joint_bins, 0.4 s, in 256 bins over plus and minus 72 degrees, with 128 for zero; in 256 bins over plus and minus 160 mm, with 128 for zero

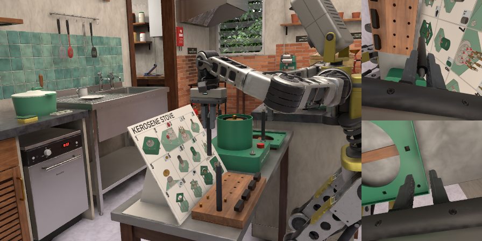R joints 116 82 -120 122 -89 85 40, 343 -349 868, 0 0 -100, -1 -100 0, 26. L joints 97 73 -78 101 95 -108 -65, 404 389 985, 0 1 -100, 100 -7 0, 15. Torso joints 334. Base. Camera 35 1324 1207, 44 -87 -20, -90 -44 -4

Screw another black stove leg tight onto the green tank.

128 128 128 128 128 128 128 61 135 107 127 125 134 125 178 0 128 128 128 128
